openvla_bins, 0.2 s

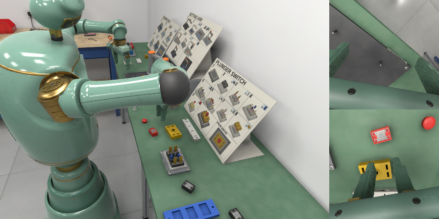R -16 27 939, -4 83 55, -46 -51 73, 29. L -254 -269 1298, -3 83 56, -69 -43 59, 110. Base. Camera 1537, 4 -83 -56

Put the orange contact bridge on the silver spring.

116 107 158 128 120 123 66 128 128 128 128 128 128 255 128 128 128
